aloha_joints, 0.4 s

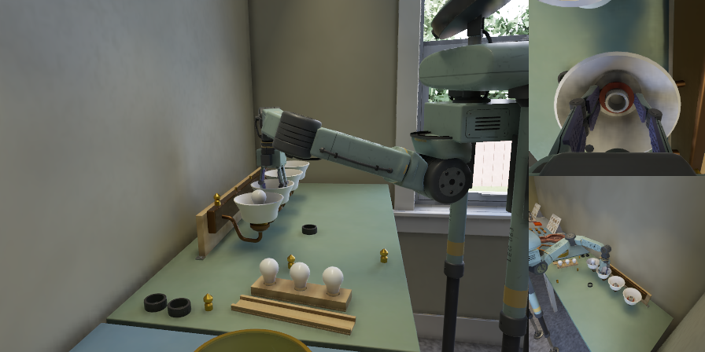R joints -10 109 87 96 70 91 29, 619 -332 119, 0 0 -100, 90 -44 0, 56. Torso joints 609. Base. Camera 645 953 454, 0 -98 -21, -100 1 -5
[-0.178, 1.909, 1.516, 1.683, 1.230, 1.584, 0.514, 0.46, 0.609, 0.000, 0.000, 0.000]

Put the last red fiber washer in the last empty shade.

[-0.178, 1.900, 1.526, 1.690, 1.240, 1.573, 0.511, 0.43, 0.609, 0.000, 0.000, 0.000]
